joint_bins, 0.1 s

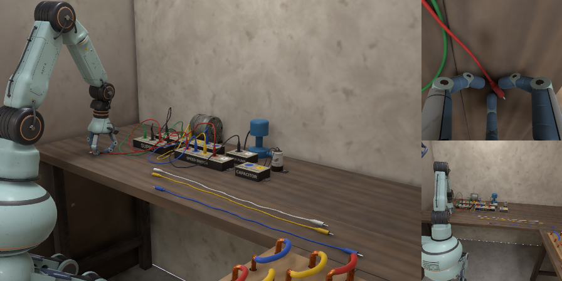R joints -11 11 127 6 33 -148, 327 92 2, -7 8 -99, -89 44 10, 27, tips 0 -22 133, 18 11 132, -18 11 132. Torso joints 134. Base. Camera -757 -1470 560, 72 64 -26, 67 -75 -1

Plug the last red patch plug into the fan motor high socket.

129 128 128 130 127 126 49 128 128 128 128 128 128 128 128 128 128 128 128 128
